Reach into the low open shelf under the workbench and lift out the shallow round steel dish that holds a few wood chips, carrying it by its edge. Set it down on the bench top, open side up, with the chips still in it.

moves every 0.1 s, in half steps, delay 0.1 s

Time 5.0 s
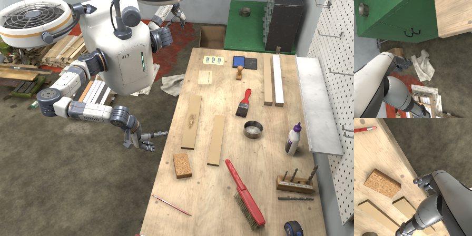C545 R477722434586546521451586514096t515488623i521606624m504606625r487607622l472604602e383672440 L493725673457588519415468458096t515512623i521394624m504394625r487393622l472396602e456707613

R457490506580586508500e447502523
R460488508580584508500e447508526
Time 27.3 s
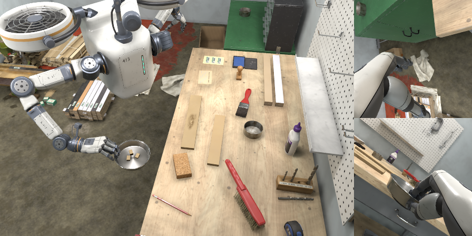C545 R432742438569572494572430495000t516542623i522554626m505555624r488560620l472552609e345680472 L493730673457588519415468458096t515512623i521394624m504394625r487393622l472396602e456711613

R564466465
R580478456498502499500
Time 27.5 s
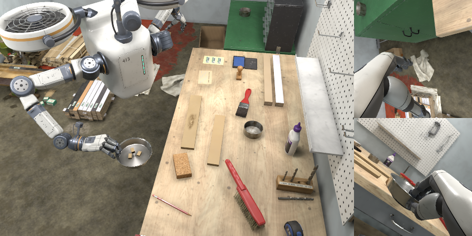C545 R436738436571569492569428496000t516542623i522554626m505555624r488559620l472552609e345680471 L493730673457588519415468458096t515512623i521394624m504394625r487393622l472396602e456711613

R586488451500504500500 L500500500
R588494449
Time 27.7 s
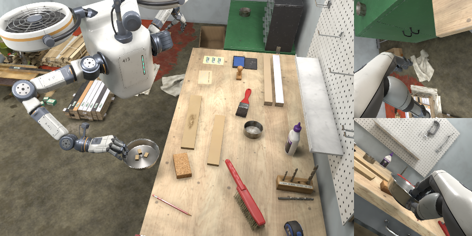C545 R442736433572569491569428496000t516542623i522554626m505555624r488559620l472552609e348683466 L493730673457588519415468458096t515512623i521394624m504394625r487393622l472396602e456711613

R590496449500502497500
R589498450500504497500
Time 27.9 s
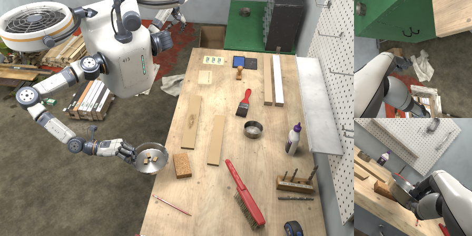C545 R454735426571570491570428495000t516542623i522554626m505555624r488559620l472552609e353687460 L493730673457588519415468458096t515512623i521394624m504394625r487393622l472396602e456711613

R590498449
R588498449498504499500
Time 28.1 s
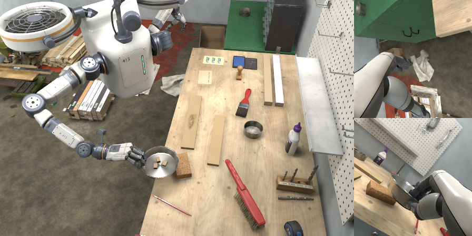C545 R464735421571569490569428494000t516542623i522554626m505555624r488559620l472552609e360691454 L493730673457588519415468458096t515512623i521394624m504394625r487393622l472396602e456711613

R588498449
R588498449498504499500
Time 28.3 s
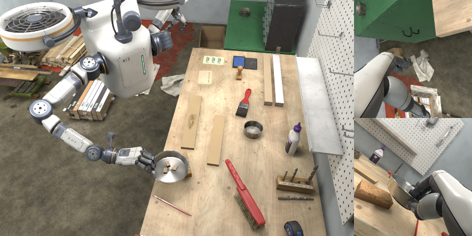C545 R474735415571569489569428493000t516542623i522554626m505555624r488559620l472552609e368694448 L493730673457588519415468458096t515512623i521394624m504394625r487393622l472396602e456711613

R589500448
R589504448
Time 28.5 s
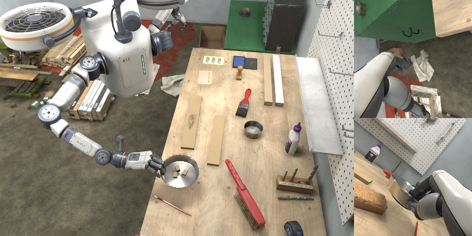C545 R484735410571570489569428493000t516542623i522554626m505555624r488559620l472552609e378696444 L493730673457588519415468458096t515512623i521394624m504394625r487393622l472396602e456711613

R586508451498504499500
R576518456
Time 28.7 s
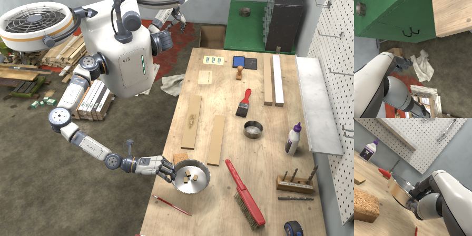C545 R494735405571570488569428493000t516542623i522554626m505555624r488559620l472552609e389697441 L493730673457588519415468458096t515512623i521394624m504394625r487393622l472396602e456711613

R563530464t504533481m499493496r501496498
R538544478
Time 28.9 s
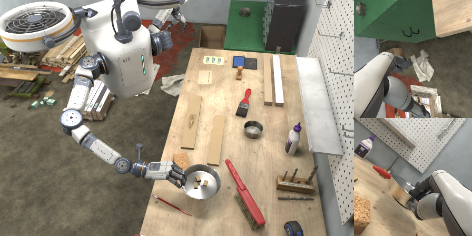C545 R503737400571570488569428492000t516542623i522554626m505555624r488559620l472552609e399698439 L493730673457588519415468458096t515512623i521394624m504394625r487393622l472396602e456711613

R513554492500502497500
R500546497
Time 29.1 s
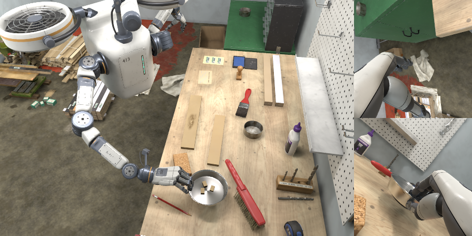C545 R508742397571570487569428492000t516542623i522554626m504555624r488559620l472552609e408701440 L493730673457588519415468458096t515512623i521394624m504394625r487393622l472396602e456711613

R498530499498502499500
R500520500r500497499
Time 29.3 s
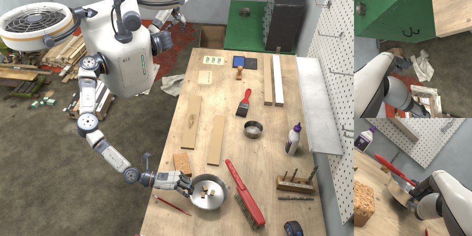C545 R508747397571569487569428491000t516542623i522554626m503555624r488559620l472552609e410705442 L493730673457588519415468458096t515512623i521394624m504394625r487393622l472396602e456711613

R499516502
R498510499
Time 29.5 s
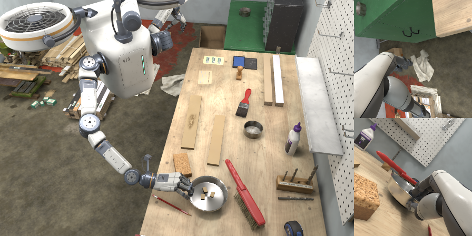C545 R508749397571569487569428491000t516542623i522554626m503555624r488559620l472552609e411707442 L493730673457588519415468458096t515512623i521394624m504394625r487393622l472396602e456711613

hold
R500502500
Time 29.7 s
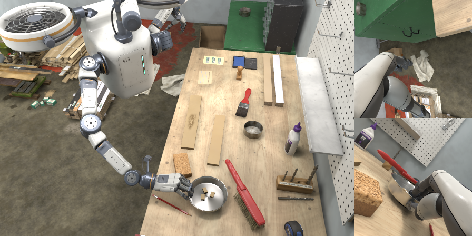C545 R508751397571569486569428491000t516542623i522554626m503555624r488559620l472552609e412707443 L493730673457588519415468458096t515512623i521394624m504394625r487393622l472396602e456711613

hold
R500502500502500501500t503525488i497482492m501495498r500498499
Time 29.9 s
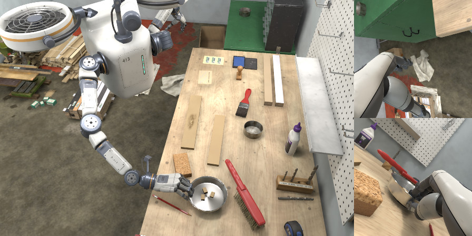C545 R508751397571569486569428491000t516542623i522554626m503555624r488559620l472552609e412707443 L493730673457588519415468458096t515512623i521394624m504394625r487393622l472396602e456711613

Rt501509497i499494498m500498499r500499500
Rt499499500i498501500m500501500r500501500l500501500
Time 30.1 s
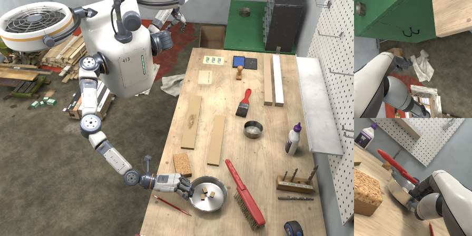C545 R508751397571570487569428491000t517542623i524554626m504555624r488560620l472552609e412707443 L493730673457588519415468458096t515512623i521394624m504394625r487393622l472396602e456711613

Rt497498500i496504500m500503500r500502500l500504500
Rt498495500i499504500m500505500r500505500l500506500
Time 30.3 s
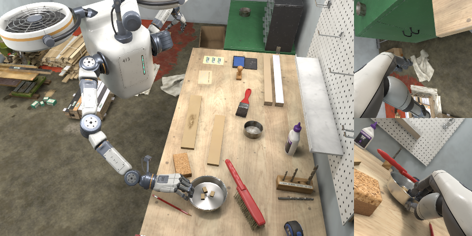C545 R508751397571570487569428490000t518541624i524556626m503556625r488561621l472552609e412707442 L493730673457588519415468458096t515512623i521394624m504394625r487393622l472396602e456711613

Rt499491500i499507499m500508500r500507500l500511500
Ri498507499r500506501
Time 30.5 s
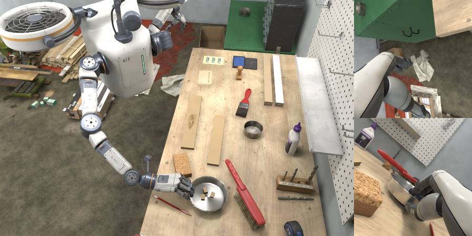C545 R508751397570570487569428491004t516539624i523558626m504559624r488563621l472555609e412707443 L493730673457588519415468458096t515512623i521394624m504394625r487393622l472396602e456711613

Rt499495501i498503500m500501501r499501501l500505500
R500496500t499493501i499505500m501503501r499502501l499509500
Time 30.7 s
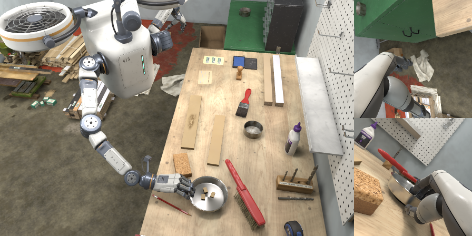C545 R508751397570570487569428490015t516533624i522563625m503564625r488568621l472561609e412707443 L493730673457588519415468458096t515512623i521394624m504394625r487393622l472396602e456711613

R494480501r500499500l500507500
R486462502t500494500i500504500m500505500r500501500l501506500
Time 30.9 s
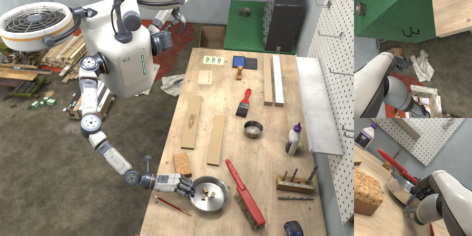C545 R508751397571570487569428490018t515532624i521564626m503564625r488568622l472563609e412707443 L493730673457588519415468458096t515512623i521394624m504394625r487393622l472396602e456711613

R474448501t500485500i500514500m500515500r500512500l500513500e450460484
R465442497t500474500i500525500m500520500r500519501l500520500
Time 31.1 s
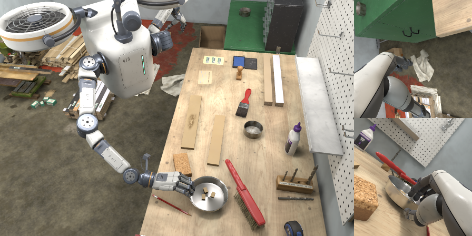C545 R507748397571570487569428491024t515527625i521567625m504566626r488568622l472569609e408705441 L493730673457588519415468458096t515512623i521394624m504394625r487393622l472396602e456711613

R448438490t500468500i500533499m500528501r500531500l499526496
R434434483t501475499i500526498m500525500r500525500l501519494
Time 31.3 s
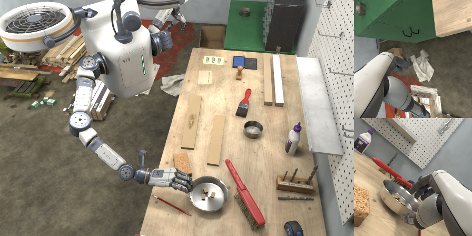C545 R504742397571570486569428491041t515519625i521575626m504575626r487575622l472577610e402700439 L493730673457588519415468458096t515512623i521394624m504394625r487393622l472396602e456711613

R427436475t501485497m500519499r500517499l501512494
R431444476t500494498i500504499r500508499l500507496
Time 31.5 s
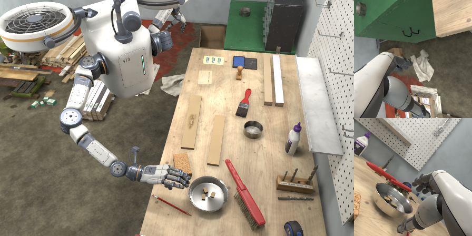C545 R495733395570570486569428491091t515494625i521602625m504597627r487599623l472597606e395695439 L493730673457588519415468458096t515512623i521394624m504394625r487393622l472396602e456711613

R447458482
R466472488
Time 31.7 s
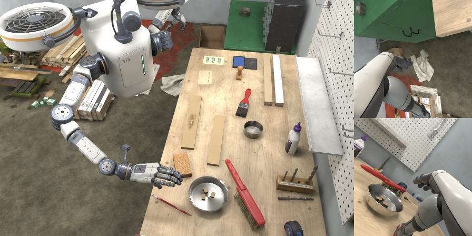C545 R489728393570570486569428491096t515490623i521606624m504605626r487605622l473599605e389690439 L493730673457588519415468458096t515512623i521394624m504394625r487393622l472396602e456711613

R485488494
hold
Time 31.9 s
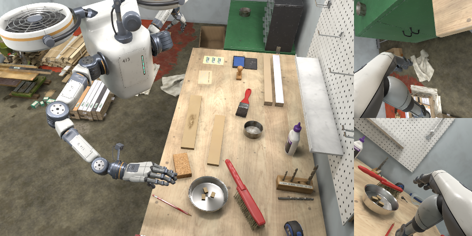C545 R484724391570570487569428491096t515488623i521606624m504606625r487607622l472601604e386688440 L493730673457588519415468458096t515512623i521394624m504394625r487393622l472396602e456711613

hold
hold
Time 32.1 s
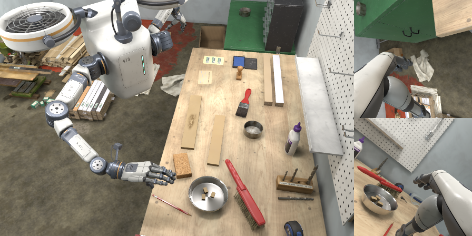C545 R483723391570570487569428491096t515488623i521606624m504606625r487607622l472601604e386687440 L493730673457588519415468458096t515512623i521394624m504394625r487393622l472396602e456711613

R500500500
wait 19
Rl500502499
hold
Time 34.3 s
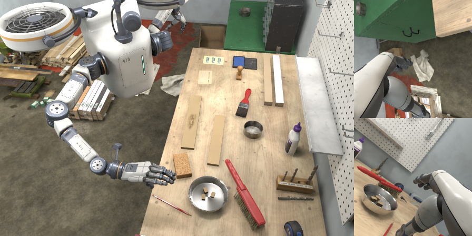C545 R483723391570570487569428491096t515488623i521606624m504606625r487607622l472603603e386687440 L493730673457588519415468458096t515512623i521394624m504394625r487393622l472396602e456711613

hold
hold
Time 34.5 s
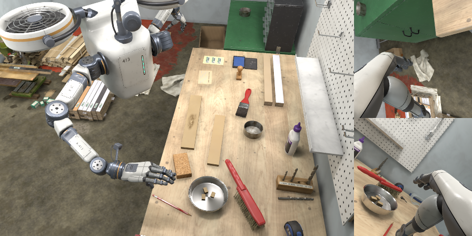C545 R483723391570570487569428491096t515488623i521606624m504606625r487607622l472604602e386687440 L493730673457588519415468458096t515512623i521394624m504394625r487393622l472396602e456711613

hold
hold
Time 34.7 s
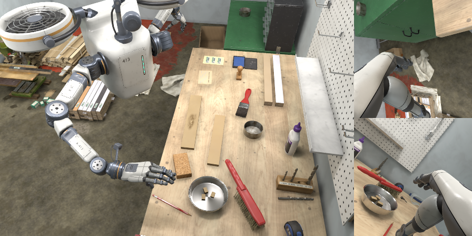C545 R483723391570570487569428491096t515488623i521606624m504606625r487607622l472604602e386687440 L493730673457588519415468458096t515512623i521394624m504394625r487393622l472396602e456711613

done
